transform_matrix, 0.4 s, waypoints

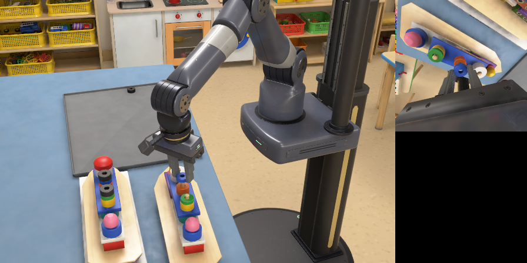R 496 307 168, -14 -10 -99, 59 -80 0, 30. Base. Camera 794 1232 865, -29 -81 -51, -94 34 0
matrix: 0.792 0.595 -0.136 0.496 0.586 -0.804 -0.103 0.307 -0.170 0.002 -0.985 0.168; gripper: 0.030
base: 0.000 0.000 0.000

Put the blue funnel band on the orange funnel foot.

matrix: 0.792 0.595 -0.135 0.496 0.586 -0.804 -0.102 0.307 -0.169 0.002 -0.986 0.153; gripper: 0.020
